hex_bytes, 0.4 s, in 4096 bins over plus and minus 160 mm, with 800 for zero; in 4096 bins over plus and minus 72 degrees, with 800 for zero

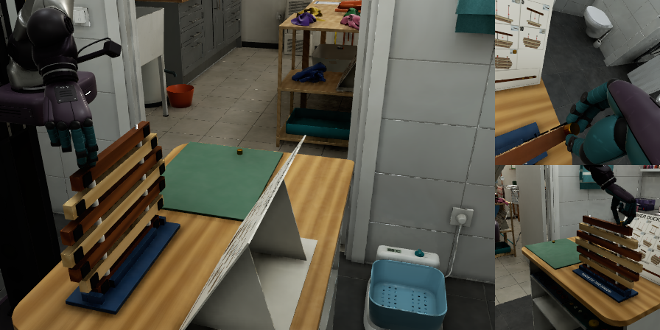R -292 392 833, 1 100 1, 40 1 -91, 9, tips 14 34 123, 24 59 125, 6 57 125, -10 42 57, -22 41 51. Base. Camera 689, 0 44 90, 100 0 0

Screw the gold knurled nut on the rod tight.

8137FC7EC7FF808C7EFFF8008008007FB7ED8028008008007FB80B7F4800800800800800800
